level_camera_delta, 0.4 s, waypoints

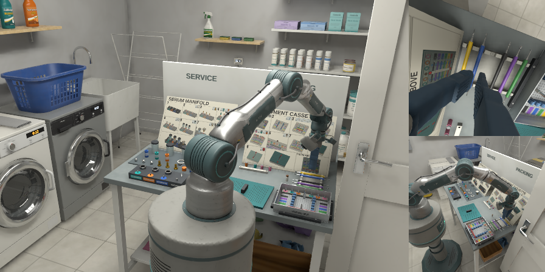R 511 713 1437, -5 100 -6, -34 -8 -94, 9. Base. Camera 786, 1 37 93, 100 -2 0

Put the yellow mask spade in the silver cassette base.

R512525522503500497501 B500500500
